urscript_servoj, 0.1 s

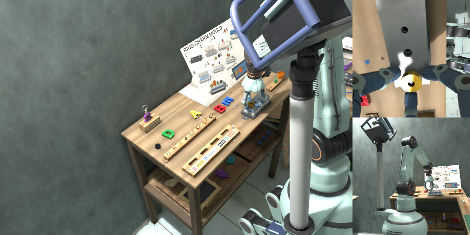R joints 14 3 123 4 43 -168, 345 -91 63, 0 0 -100, -88 48 0, 32, tips 0 -24 146, 21 12 146, -21 12 147. Torso joints 143. Base. Camera -285 719 923, 62 -40 -68, -61 -79 -9
servoj([0.2516, 0.0557, 2.1446, 0.0668, 0.7467, -2.9388])
rq_move(197)
set_thumb([0.000, -0.024, 0.146])
set_index([0.021, 0.012, 0.146])
set_middle([-0.021, 0.012, 0.147])
set_torso([0.143])
set_base([0.000, 0.000, 0.0000])

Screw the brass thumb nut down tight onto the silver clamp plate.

servoj([0.2567, 0.0539, 2.1476, 0.0799, 0.7420, -2.9447])
rq_move(205)
set_thumb([0.000, -0.020, 0.146])
set_index([0.017, 0.010, 0.146])
set_middle([-0.017, 0.010, 0.147])
set_base([0.000, 0.000, -0.0001])
